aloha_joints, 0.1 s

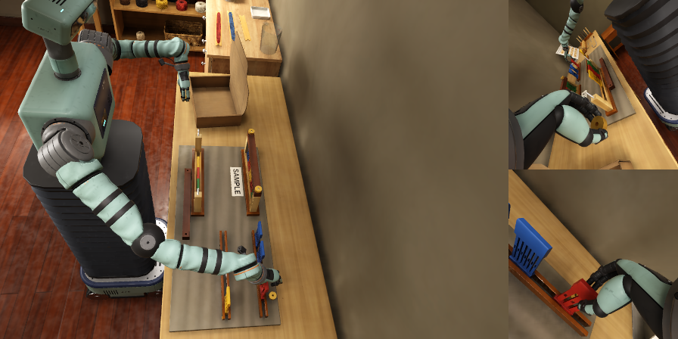R joints 42 43 -31 41 75 -47 4, 598 -447 925, 0 0 -100, 100 0 0, 27, tips 13 20 105, 20 59 105, 5 59 106. L joints -10 54 11 117 119 -100 -24, 297 351 1030, 0 0 -100, -35 94 0, 20, tips 13 -22 105, 20 -54 105, 6 -55 105. Torso joints 403. Base. Camera 353 -841 2058, 17 60 -78, 99 -9 14
[-0.169, 0.944, 0.189, 2.044, 2.070, -1.738, -0.414, 0.24, 0.013, -0.022, 0.105, 0.020, -0.054, 0.105, 0.006, -0.055, 0.105, 0.730, 0.758, -0.537, 0.723, 1.316, -0.817, 0.064, 0.33, 0.013, 0.020, 0.105, 0.020, 0.059, 0.105, 0.005, 0.059, 0.106, 0.403, 0.000, 0.000, 0.000]

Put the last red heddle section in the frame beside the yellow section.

[-0.169, 0.945, 0.189, 2.044, 2.070, -1.738, -0.414, 0.06, 0.014, -0.038, 0.100, 0.019, -0.047, 0.103, 0.005, -0.048, 0.102, 0.729, 0.758, -0.538, 0.724, 1.315, -0.817, 0.065, 0.34, 0.013, 0.019, 0.105, 0.020, 0.059, 0.105, 0.005, 0.059, 0.106, 0.403, 0.000, 0.000, 0.000]
